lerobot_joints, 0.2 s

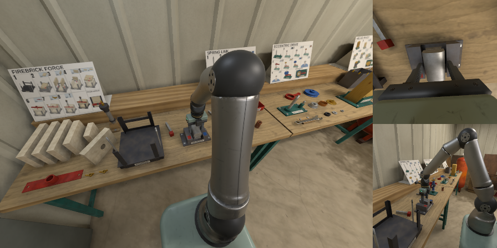R joints 7 20 0 117 0 43 -8, 473 -59 78, 0 0 -100, 0 -100 0, 63. Torso joints 444. Camera 10 129 655, 66 -18 -73, -27 -96 0
{"j1.pos": 7.4, "j2.pos": 19.6, "j3.pos": -0.4, "j4.pos": 117.4, "j5.pos": 0.2, "j6.pos": 42.9, "j7.pos": -8.2, "grip.pos": 57, "t1.pos": 443.9}

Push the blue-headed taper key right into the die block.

{"j1.pos": 7.9, "j2.pos": 17.4, "j3.pos": -0.6, "j4.pos": 115.4, "j5.pos": 0.3, "j6.pos": 47.2, "j7.pos": -8.9, "grip.pos": 57, "t1.pos": 443.9}
